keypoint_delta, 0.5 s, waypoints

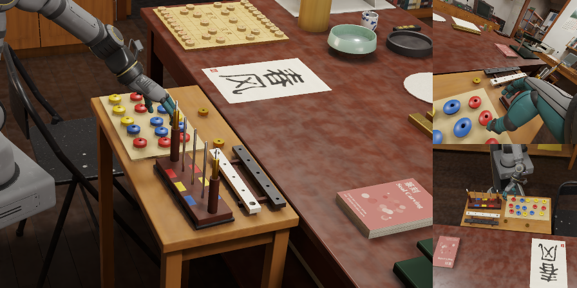R -75 844 1476, 20 94 26, 79 0 -62, 57, tips 13 4 105, 20 73 105, 5 76 105. Base. Camera 944, 3 53 85, 100 -6 0

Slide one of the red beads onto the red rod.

R495550508530501487493500490t500506500i500495500m500493500 B500501500
